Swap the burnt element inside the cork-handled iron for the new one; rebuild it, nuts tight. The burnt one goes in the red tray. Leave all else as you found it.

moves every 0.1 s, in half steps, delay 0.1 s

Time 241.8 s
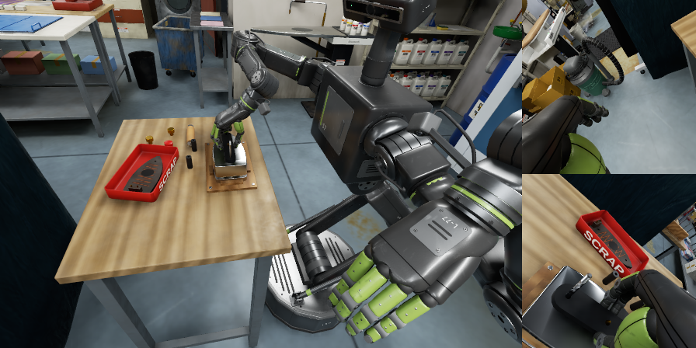C540 R478617419498600501402498479028t515526624i524568625m506568625r490542556l478542551e485563500 L539577289500600500589500546096t515512623i521394624m504394625r487393622l472396602e603589289

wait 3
R500500503t502520494i498489497m500490496
Rt500501500i500499500m500499500
Rt500498500i500502500m500502500
Rt500497500i500504500m500504500
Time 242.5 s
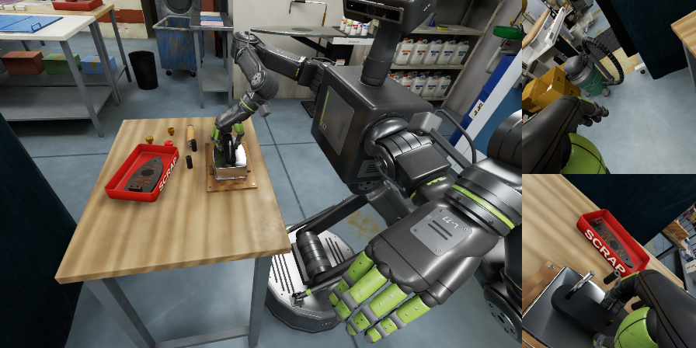C540 R478617419498600501402498479031t515523624i524569625m506570625r490542556l478542551e485563500 L539577289500600500589500546096t515512623i521394624m504394625r487393622l472396602e603589289

Rt500490500i500511500m500510500r500499502l500499501
R501500501t500488500i500511500m500510500r500497503l501497503
Rt500488500i500505500m500506500r500499506l500499504
Rr500500504l501498504
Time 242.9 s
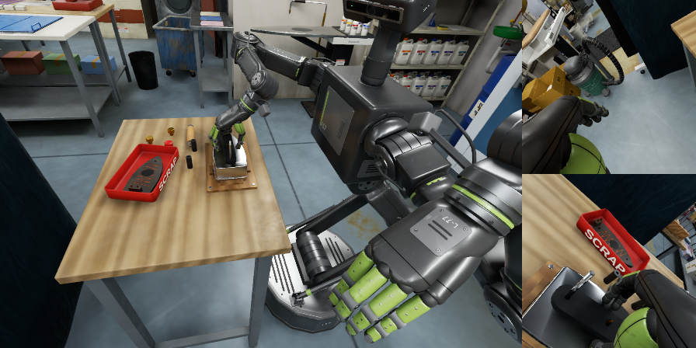C540 R478617419498600501402498479052t515513624i524580625m506580625r490540560l478540553e485563499 L539577289500600500589500546096t515512623i521394624m504394625r487393622l472396602e603589289

Rt501496500r500499503l501499505
Rt501499500r500500502
Rt501500500r500500502l500501503
Rt501501500r500500502l500500502
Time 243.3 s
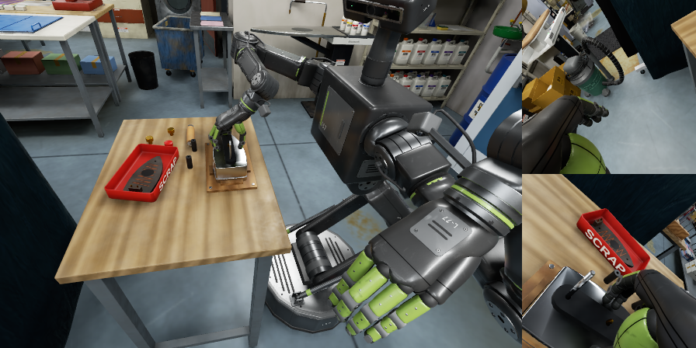C540 R478617419498600501402498479055t515510624i524579625m506580625r490540564l479539559e485563499 L539577289500600500589500546096t515512623i521394624m504394625r487393622l472396602e603589289

Rt500502500r500500502
Rt500503501
Rt500504501
R499502501
Rt501504500
Rt501505500
hold
Rt501506500
R499498501
